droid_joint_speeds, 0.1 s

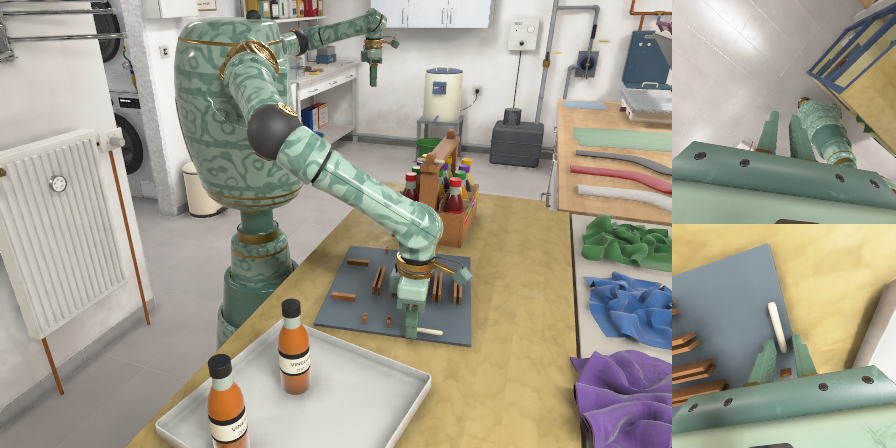R joints 48 79 -77 72 -107 67 -7, 346 -606 880, 0 0 -100, -33 -94 0, 24. L joints 89 78 -72 94 136 -129 64, 414 494 1160, 0 0 -100, 3 -100 0, 16. Torso joints 422. Base. Camera 166 -1339 1440, 5 91 -42, 100 -6 -2

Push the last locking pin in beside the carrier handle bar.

[0.00, 0.00, 0.00, 0.00, 0.00, 0.01, 0.00, 1.00, 0.00, 0.00, 0.00, 0.00, 0.00, 0.00, 0.00, 0.85, 0.000, 0.000, 0.000, 0.00]
